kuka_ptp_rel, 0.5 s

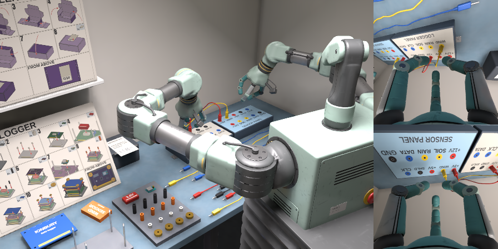R joints 94 31 -95 57 120 -73 -29, 728 -217 152, 38 27 -88, 20 91 36, 31, tips 0 -23 146, 21 12 146, -21 12 147. L joints 94 32 -91 95 102 -81 28, 612 97 152, 37 -22 -90, -41 83 -38, 31, tips 0 24 147, 21 -11 147, -20 -12 147. Torso joints 368. Base. Camera -603 701 910, 78 -38 -49, -44 -90 0

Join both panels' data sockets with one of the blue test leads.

R: PTP_REL {A1 3.09, A2 6.17, A3 -8.77, A4 17.00, A5 -16.06, A6 -7.80, A7 -10.90}
L: PTP_REL {A1 5.37, A2 -13.48, A3 -12.02, A4 -3.46, A5 12.05, A6 -20.32, A7 -5.59}
L: GRIP(31.3)
